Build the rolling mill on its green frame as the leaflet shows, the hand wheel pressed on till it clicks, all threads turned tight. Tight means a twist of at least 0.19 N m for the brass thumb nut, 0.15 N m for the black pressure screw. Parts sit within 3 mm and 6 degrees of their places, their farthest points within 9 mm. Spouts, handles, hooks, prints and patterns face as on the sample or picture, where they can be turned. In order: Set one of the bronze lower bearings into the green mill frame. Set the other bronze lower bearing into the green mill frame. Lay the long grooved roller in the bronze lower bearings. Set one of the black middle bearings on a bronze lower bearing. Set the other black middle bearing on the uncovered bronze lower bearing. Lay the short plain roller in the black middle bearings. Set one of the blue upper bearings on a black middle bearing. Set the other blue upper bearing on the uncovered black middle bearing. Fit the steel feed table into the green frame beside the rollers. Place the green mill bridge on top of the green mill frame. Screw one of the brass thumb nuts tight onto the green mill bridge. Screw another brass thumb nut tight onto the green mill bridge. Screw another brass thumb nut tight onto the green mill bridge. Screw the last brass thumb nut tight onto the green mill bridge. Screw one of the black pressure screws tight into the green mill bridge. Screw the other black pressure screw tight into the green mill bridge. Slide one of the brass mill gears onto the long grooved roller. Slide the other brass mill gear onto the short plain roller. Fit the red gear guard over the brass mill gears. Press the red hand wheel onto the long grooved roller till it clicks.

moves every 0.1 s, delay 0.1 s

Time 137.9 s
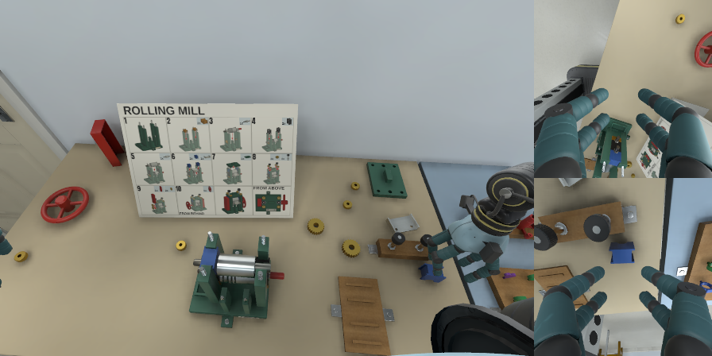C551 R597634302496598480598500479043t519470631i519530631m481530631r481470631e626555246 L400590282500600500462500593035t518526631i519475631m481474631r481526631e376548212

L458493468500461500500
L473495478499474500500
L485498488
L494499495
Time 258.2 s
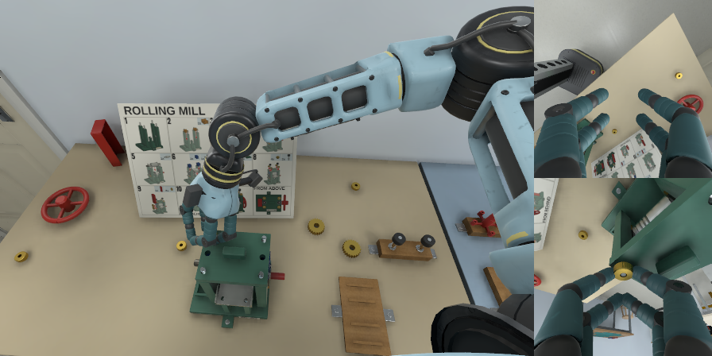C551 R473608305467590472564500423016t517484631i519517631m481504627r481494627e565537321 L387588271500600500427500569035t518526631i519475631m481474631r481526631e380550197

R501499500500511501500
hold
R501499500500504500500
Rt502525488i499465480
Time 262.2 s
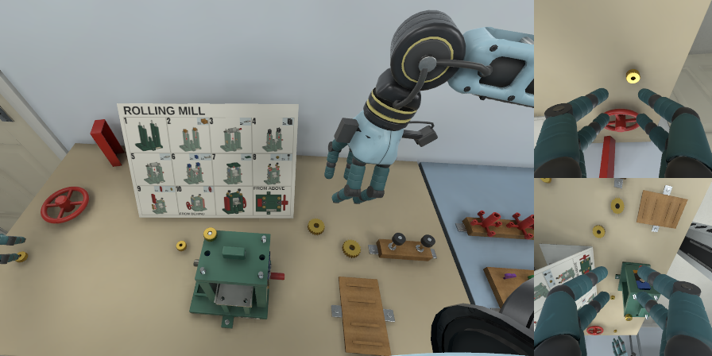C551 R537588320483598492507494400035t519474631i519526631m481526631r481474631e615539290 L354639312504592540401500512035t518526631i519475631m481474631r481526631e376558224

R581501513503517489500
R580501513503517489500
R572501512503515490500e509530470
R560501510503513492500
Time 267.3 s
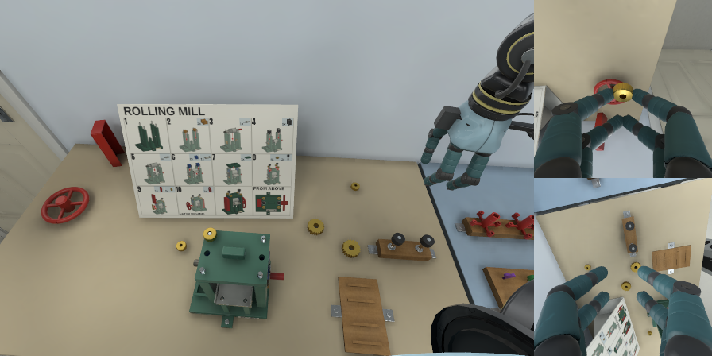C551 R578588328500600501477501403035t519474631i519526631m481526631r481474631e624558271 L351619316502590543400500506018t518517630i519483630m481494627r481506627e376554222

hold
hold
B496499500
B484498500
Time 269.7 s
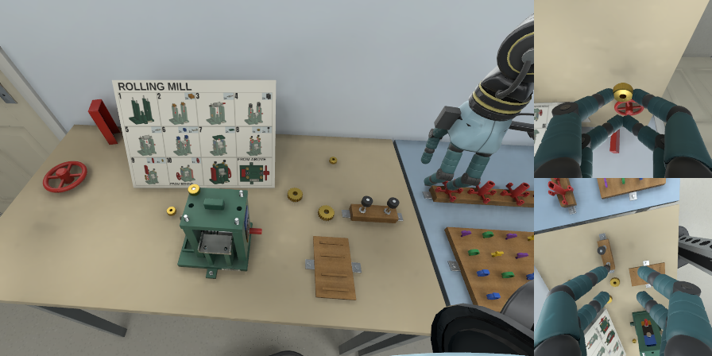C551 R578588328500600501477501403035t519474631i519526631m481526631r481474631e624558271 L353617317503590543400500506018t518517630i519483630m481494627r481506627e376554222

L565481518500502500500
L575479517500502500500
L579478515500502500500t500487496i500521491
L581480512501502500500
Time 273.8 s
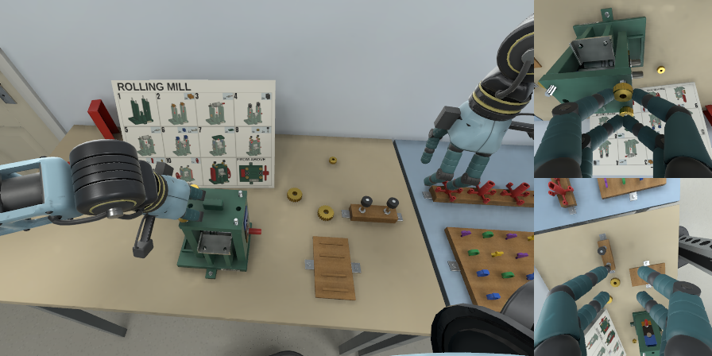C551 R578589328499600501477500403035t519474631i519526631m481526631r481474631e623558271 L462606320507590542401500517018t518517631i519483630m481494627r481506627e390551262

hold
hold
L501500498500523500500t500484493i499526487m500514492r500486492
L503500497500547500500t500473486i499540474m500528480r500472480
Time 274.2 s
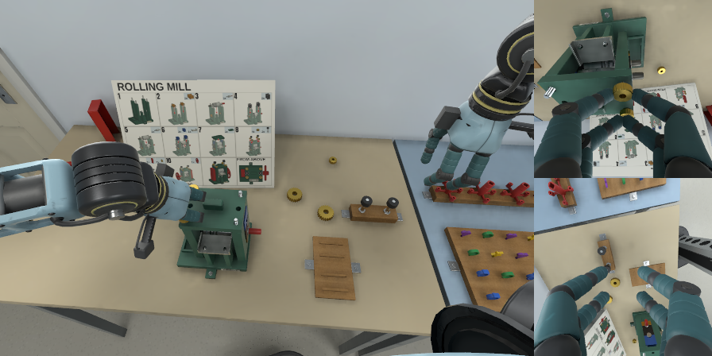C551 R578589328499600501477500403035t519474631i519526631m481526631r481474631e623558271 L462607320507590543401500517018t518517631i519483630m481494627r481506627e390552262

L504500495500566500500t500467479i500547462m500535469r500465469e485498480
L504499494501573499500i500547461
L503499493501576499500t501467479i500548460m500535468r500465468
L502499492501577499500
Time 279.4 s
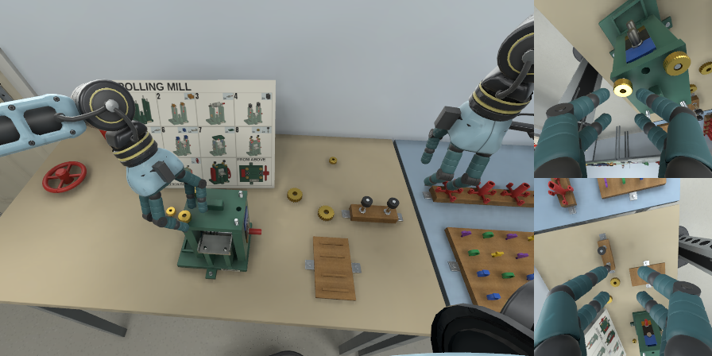C551 R578589328499600501477500403035t519474631i519526631m481526631r481474631e623558271 L464605314538591481547499589031t519523631i519476631m481477631r481524631e396539267

L499498505500422498500e488471473
L498498505500422497500e500462481
L498501503500423497500e512460492
L497504502500424498500e516471503
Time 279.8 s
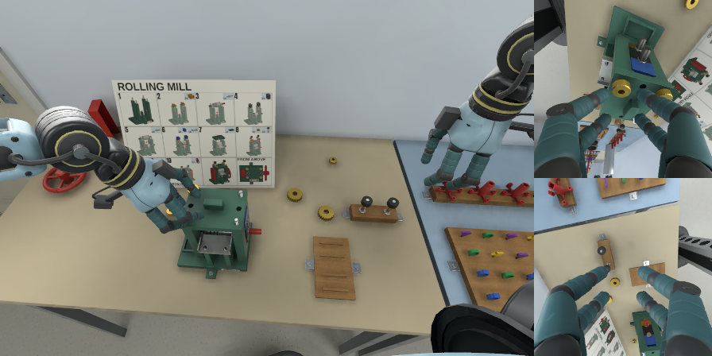C551 R578589328499600501477500403035t519474631i519526631m481526631r481474631e624558271 L464605318539591517463499593031t519523631i519476631m481477631r481524631e391530258

L496506501500424498500e515493514
L495506502501425498500t500495500i500504500m500504500r500495500e511519524
L496503503502442498500t500494499i500506499m500506499r500494499e506525522
L497501502503465498500t500486495i500521493m500520493r500478492
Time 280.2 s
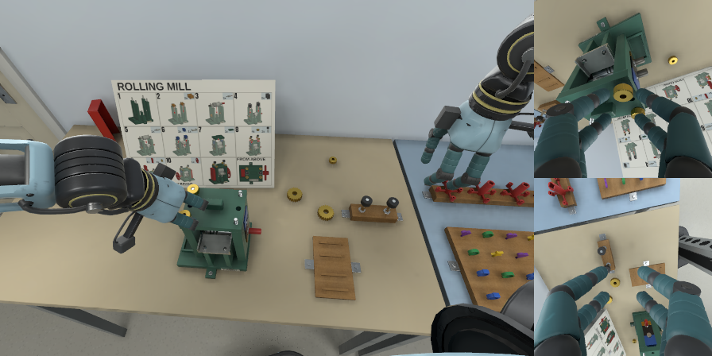C551 R578588328499600501477500403035t519474631i519526631m481526631r481474631e623558271 L462607319515591539407499536029t519522631i519477631m481477631r481523631e395525260

Lt500495500i500504500m500504500r500495500
Lt500502501i500497501m500501502r500498501
L499499499m500498503r500503503
Lt500495498i500506498m500502499r500497499
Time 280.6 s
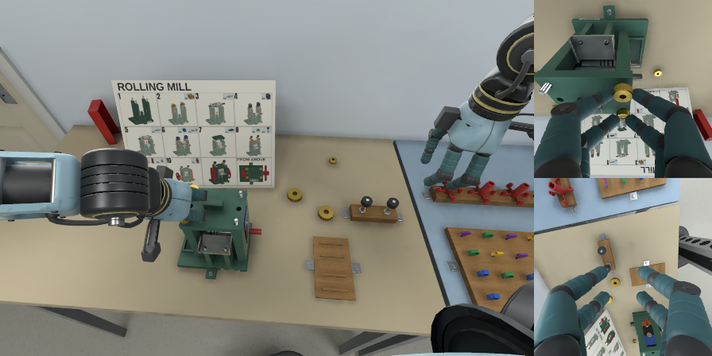C551 R578589328499600501477501403035t519474631i519526631m481526631r481474631e623558271 L462607320503590544400500507021t519518631i519481631m481487629r481512629e395530264

Lt500480491i500529487m500524487r500475487
Lt500468482i500544471m500539471r500461470
Lt500466478i500547462m500538466r500462465
Lm500536468r500465467
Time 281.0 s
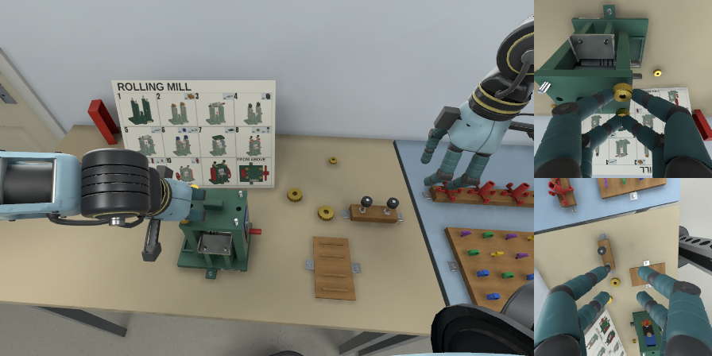C551 R578589328499600501477500403035t519474631i519526631m481526631r481474631e623558271 L462607320503590544400500506017t519516630i519483630m481494627r481504627e395530264

Lt500467479r500465468
Lm500535469
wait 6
L503499497500524501500
L505499496500548501500
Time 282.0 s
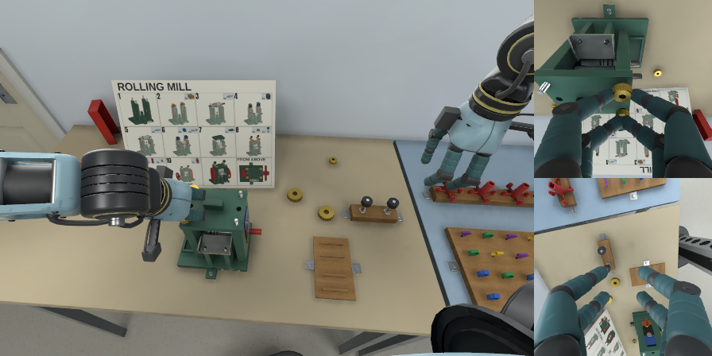C551 R578589328499600501477500403035t518474631i519526631m481526631r481474631e623558271 L462607320504590544400501507016t519515629i519483630m481495626r481504627e396530264

L506499495500568501500
L505499494500576500500
L504499493501579499500
L503499492501580499500
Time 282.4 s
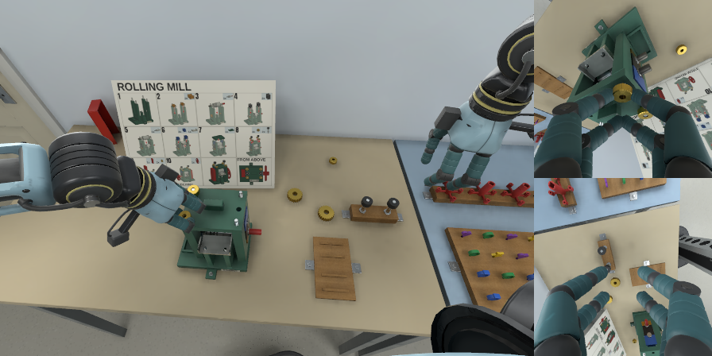C551 R578589328499600501477500403035t519474631i519526631m481526631r481474631e623558270 L464607318529591530428500570016t519515629i519483630m481495626r481504627e390533258

L502498491501580498500
L500499491501581498500
L498499491500581498500e523518531
L497499491500581498500e531511535
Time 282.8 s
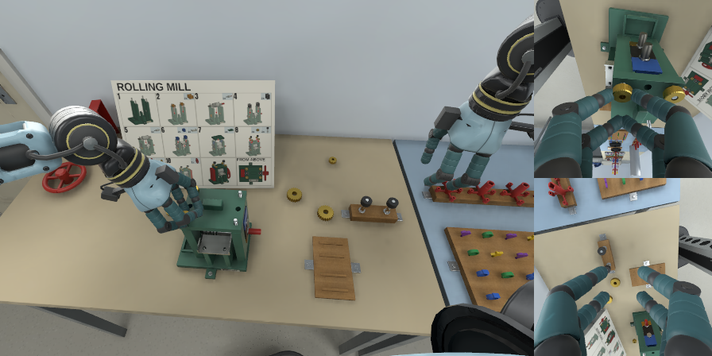C551 R578589328499600501477501403035t519474631i519526631m481526631r481474631e623558271 L465607316542591497507500600016t519515629i519483630m481495626r481504627e390541261

L496499492500581499500e538508538
L494498493500581499500
L493499494500581500500
L492499495500580500500
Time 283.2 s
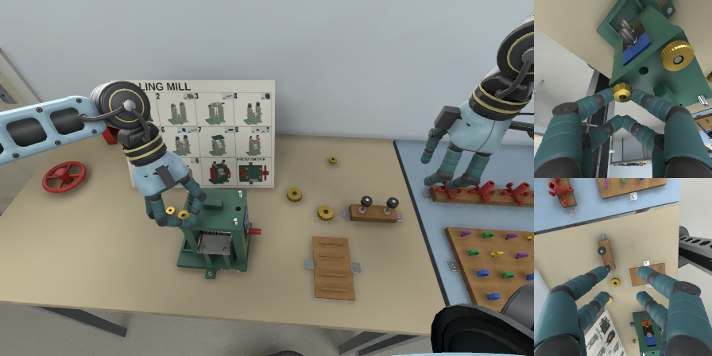C551 R578589328499600501477501403035t519474631i519526631m481526631r481474631e623558271 L463607313525590465581500558016t519515629i519483630m481495626r481504627e400545272

L492499497500580500500
L492499499500580500500e536494519
L492499501500580500500
L493498502500580501500e525482509
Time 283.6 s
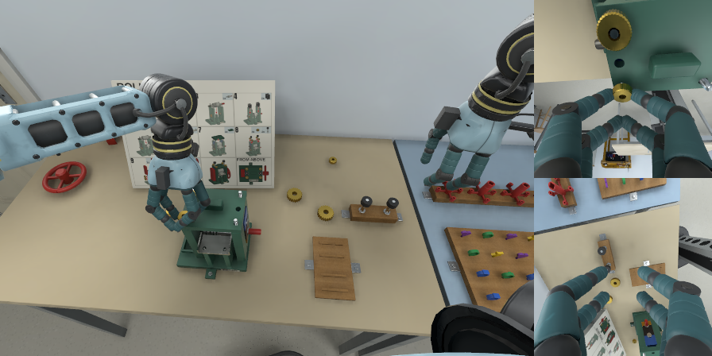C551 R578589328500600501477500403035t519474631i519526631m481526631r481474631e623558271 L460608312489590459597500474016t519515629i519483630m481495626r481504627e412545280

L494498504500580501500e518477504
L495499505500580501500e510476500
L496499506500580501500t500468480i500547461
L498499506500580501500
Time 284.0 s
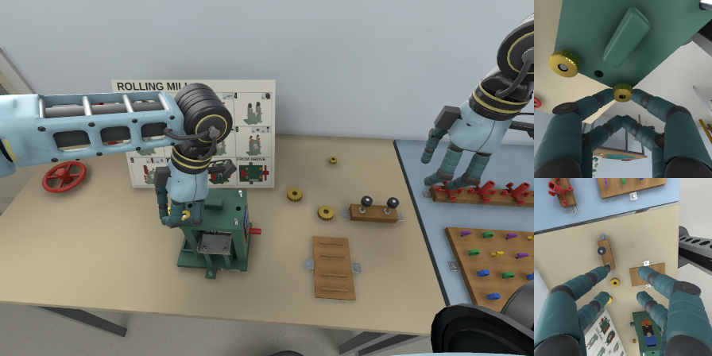C551 R578588328499600501477500403035t519474631i519526631m481526631r481474631e623558271 L458607314460590483542501409016t519515629i519483630m481495626r481504627e418539282

L500499506500579501500
L502499506499579500500
L503499505499579500500
L504499504500576501500t499474487i500539474m500529479r500471478
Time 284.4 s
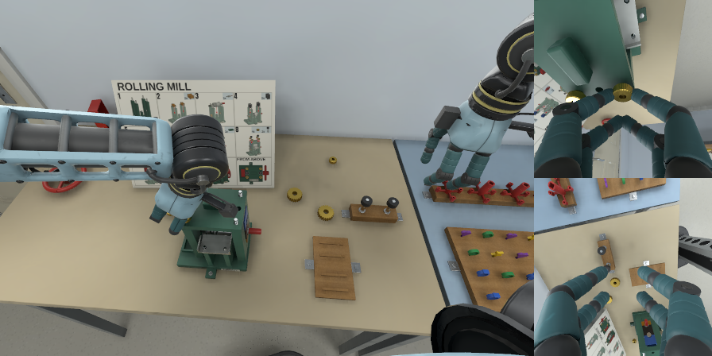C551 R578588328499600501477500403035t519474631i519526631m481526631r481474631e623558271 L458607318461590519457501410016t519515629i519484630m481495626r481504627e414534279

L504498502500556501500t500491497i500515494m500511494r500489494
Lt500501500i500499500m500499500r500501500
Lt500503500i500497500m500497500r500503500
L500499498500504500500t500504500i500495500m500496500r500504500
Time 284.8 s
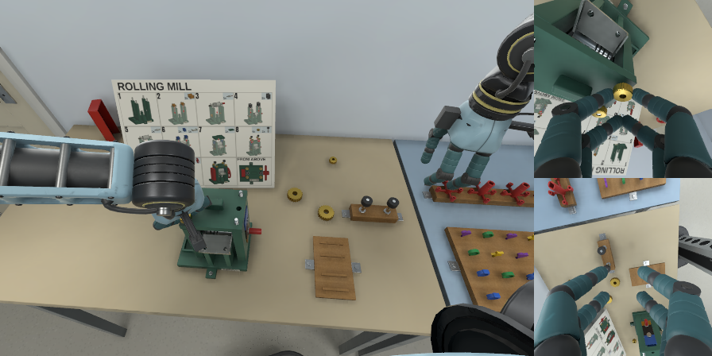C551 R578588328499600501477500403035t519474631i519526631m481526631r481474631e623558271 L460607319477590538415500448020t519518630i519482630m481493627r481506627e405532273

Lt500506500i500494500m500489502r500512502
Lt500506500i500496500m500488503r500513503
Lt500502501i500499501m500489503r500512503
L499499499500496500500m500493502r500508502
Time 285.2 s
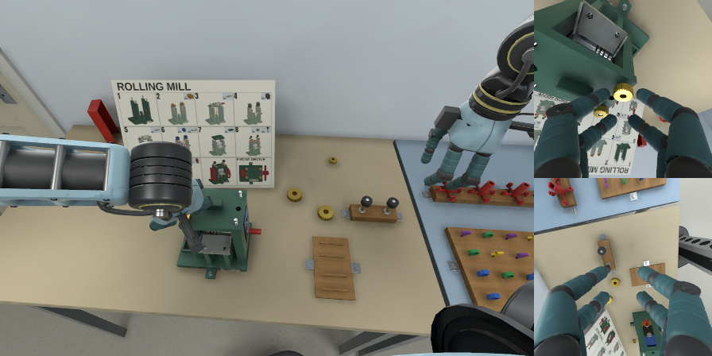C551 R578588328499600501477500403035t519474631i519526631m481526631r481474631e623558271 L459607319478590538414500450032t519524630i519476631m481483629r481517629e404532272

L498497498500476499500m500495501r500505501
L497495496500453499500m500497501e527499517
L496493494500435500500
L497492493500426500500
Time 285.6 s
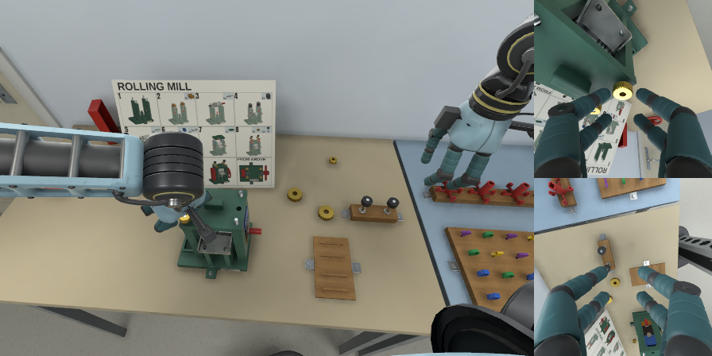C551 R578588328500600501477501403035t519474631i519526631m481526631r481474631e623558271 L459606319469590530432501427030t519523631i519477631m481477631r481522631e407532275

L498493492500423500500
L498496491500422500500i500499500
L500498491500421500500
L501499491500421500500
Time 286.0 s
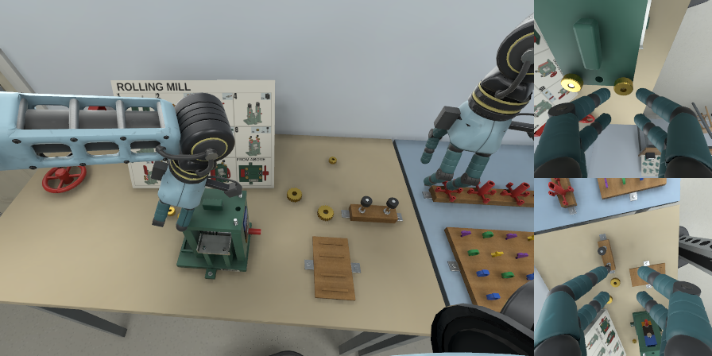C551 R578589328499600501477500403035t519474631i519526631m481526631r481474631e623558271 L458605316457590496510500400030t519523631i519477631m481477631r481523631e416534280

L503499492500421500500e503512504
L504499493500422500500e495509500
L505500495500422500500
L505499496500421500500
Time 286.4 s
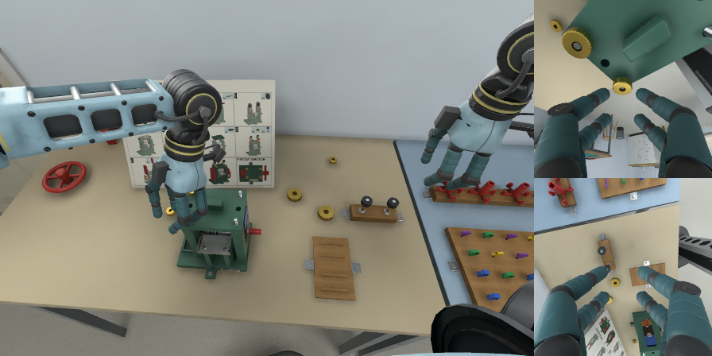C551 R578588328499600501477500403035t519474631i519526631m481526631r481474631e623558271 L459604313475590465582500443031t519523631i519476631m481477631r481523631e417538282

L506499498499421499500
L505499499499421499500
L505499501499421499500e462500476
L505499502499421499500e460494470
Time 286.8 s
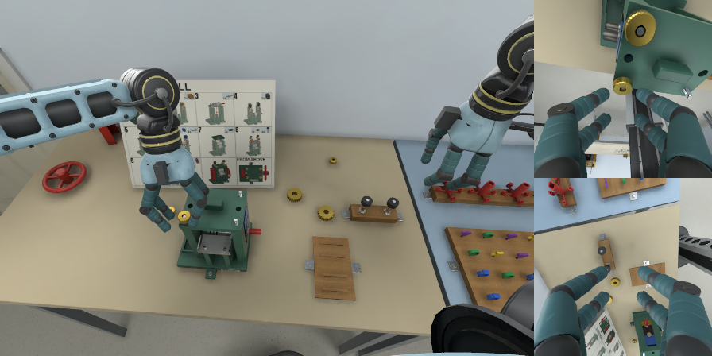C551 R578588328499600501477500403035t519474631i519526631m481526631r481474631e623558271 L462605312511590459597499525031t519523631i519476631m481477631r481523631e409541278

L505499503499421499500
L504499504499421499500
L502499504500421499500
L501499505500421499500
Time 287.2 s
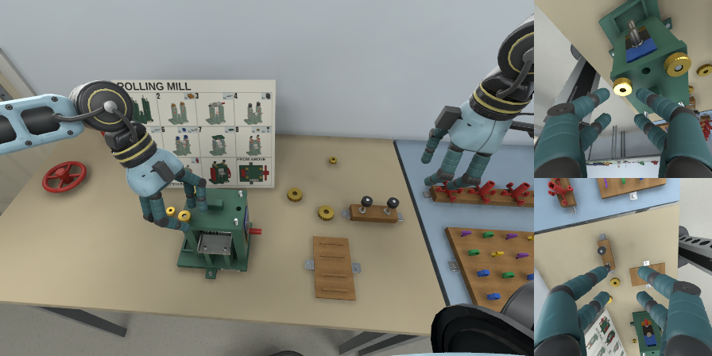C551 R578588328499600501477500403035t519474631i519526631m481526631r481474631e623558271 L465605314539590482543499590031t519523631i519476631m481477631r481523631e397538268

L500498505500421498500e486470471
L499498505500422498500e498461479
L498500504500424497500e512455489
L497503502500426498500e514469499
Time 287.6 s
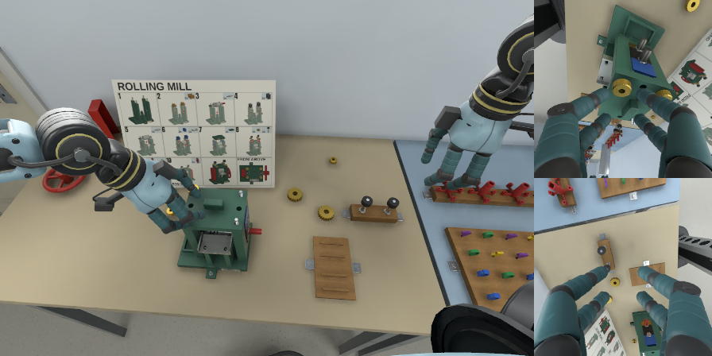C551 R578588328499600501477500403035t519474631i519526631m481526631r481474631e624558271 L465605318538590518460499591031t519523631i519476631m481477631r481523631e391530258

L496506501500425498500e512492510
L495506502501425498500t500497500i500504500m500504500r500498501e509515520
L496504503502441498500t500493500i500508499m500508500r500493500e506522520
L497501503503463498500t500487496i500520493m500519493r500481494
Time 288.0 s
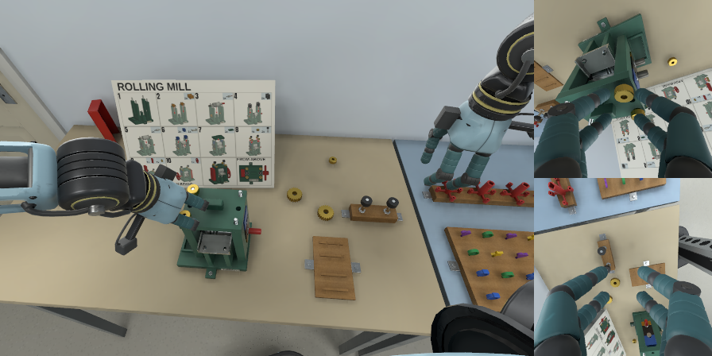C551 R578589328499600501477500403035t519474631i519526631m481526631r481474631e623558271 L462607319514591540406499535028t519522631i519478631m481478631r481522631e394525260

Lt500495500i500506500m500505500r500495500
Lt500501500i500499500m500503501r500497501
Lt500493497i500512496m500506498r500494498
Lt500478489i500533482m500528484r500472484
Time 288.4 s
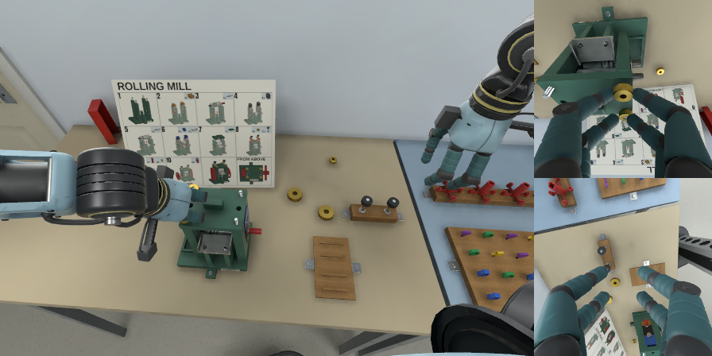C551 R578588328499600501477501403035t519474631i519526631m481526631r481474631e623558271 L462607320506590544401500513021t519519631i519482631m481487630r481513630e396528263

Lt500467480i500546465m500540466r500459466
Lt499466479i500547462m500536468r500464468
Li500547461
Lr500465468
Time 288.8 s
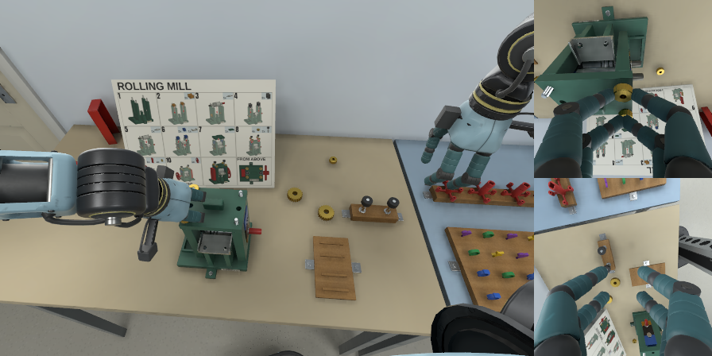C551 R578588328499600501477500403035t519474631i519526631m481526631r481474631e623558271 L462607320506590544401500513016t519516629i519484630m481496626r481505627e396529263

hold
hold
L502499498500524500500
L504499497500548501500
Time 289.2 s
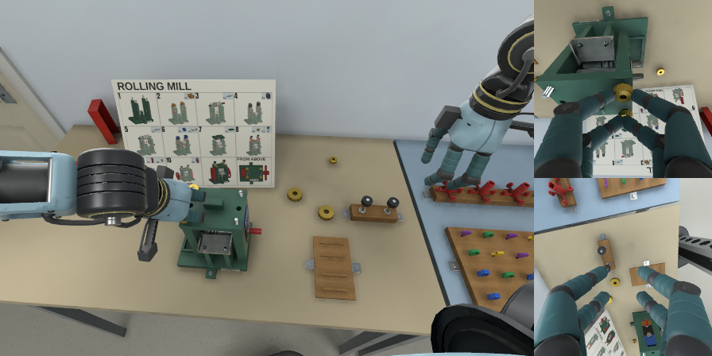C551 R578588328499600501477500403035t519474631i519526631m481526631r481474631e623558271 L462607320506590544401500514016t518516629i519484630m481496626r481505627e396529263

L505499496500568501500
L504499495501575500500
L504499494501578500500
L503499493502580499500
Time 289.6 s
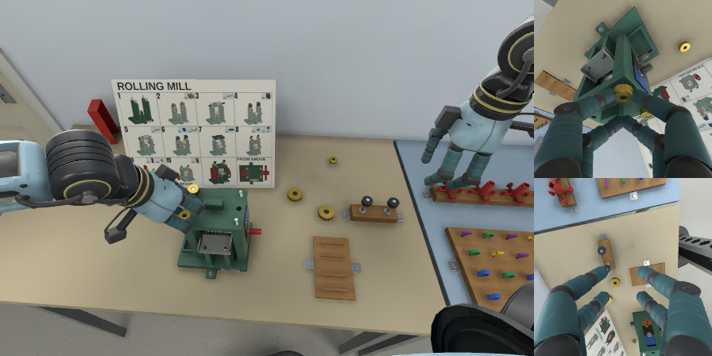C551 R578588328499600501477500403035t519474631i519526631m481526631r481474631e623558271 L464607318532590528432500574016t518516629i519484630m481496626r481505627e390532258

L502499492502581499500
L500499491501581498500e516522526
L499499491501581498500
L498499492500581499500
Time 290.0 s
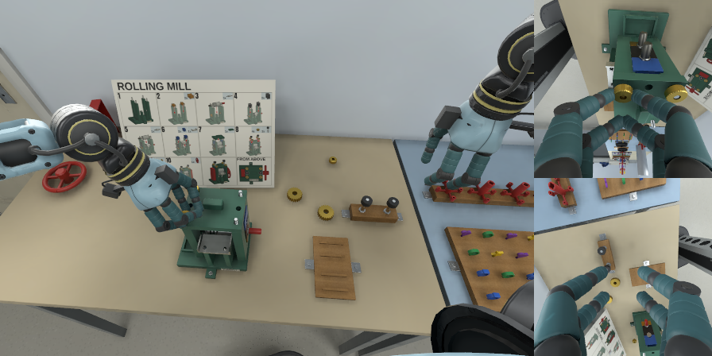C551 R578588328499600501477501403035t519474631i519526631m481526631r481474631e623558271 L465607316542590494513500599016t518516629i519484630m481496626r481505627e390541262

L496499492501581499500
L495499493500580499500
L494499494500580499500e543503532
L493499496500580500500e543499528
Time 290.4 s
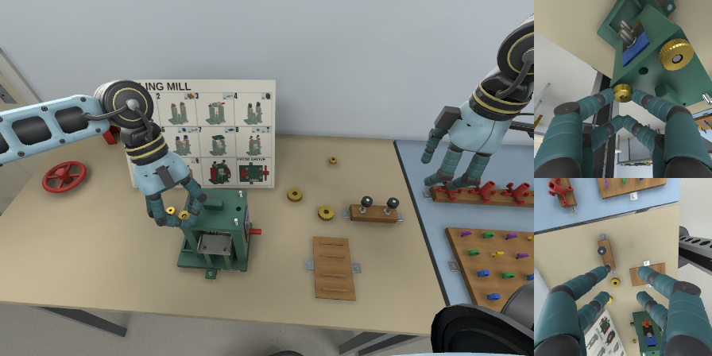C551 R578588328500600501477500403035t519474631i519526631m481526631r481474631e623558271 L463607313523590463585500553016t518516629i519484630m481496626r481505627e401545273

L493499497500580500500e539496522
L493499498501580500500e535493518
L493499500500580500500t501467480i499547460
L493499502500580500500
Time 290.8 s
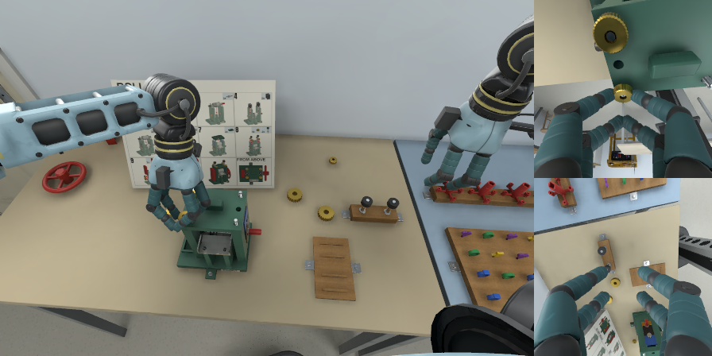C551 R578589328500600501477500403035t519474631i519526631m481526631r481474631e623558270 L460608312487590459595500470016t518516629i519484630m481496626r481505627e413544280

L494499503500580501500
L496499504501580501500
L497499505501581501500
L498499505500581500500e489483492
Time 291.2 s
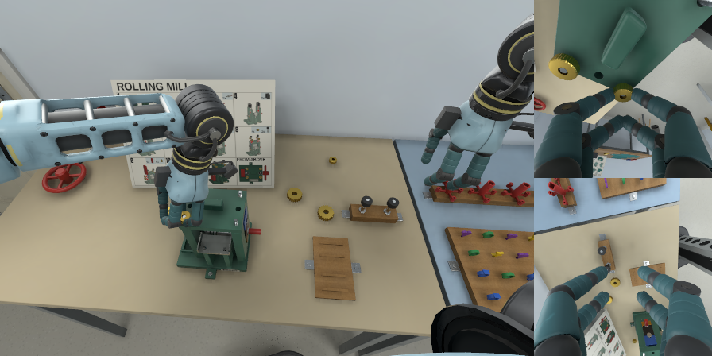C551 R578588328499600501477500403035t519474631i519526631m481526631r481474631e623558271 L458607314460590484538501408016t519516629i519484630m481496626r481505627e418541282

L500499505500581500500
L501499505500580500500
L503499504500580501500
L504499503500576501500t499474487i499539473m500528478r500471478
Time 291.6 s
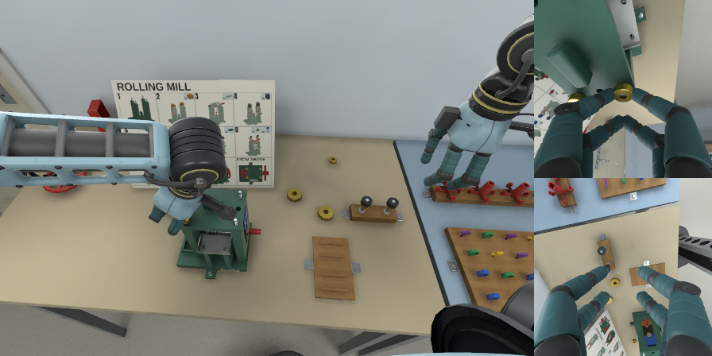C551 R578589328499600501477500403035t519474631i519526631m481526631r481474631e623558271 L458608318462590521453501412016t519516629i519484630m481496626r481505627e412536279

L503499501500555501500t500491497i500516494m500511494r500489494
L502499500500532500500t500501500i500499500m500499500r500501500
Lt500503500i500497500m500497500r500503500
Lt500505500i500496500m500496500r500505500
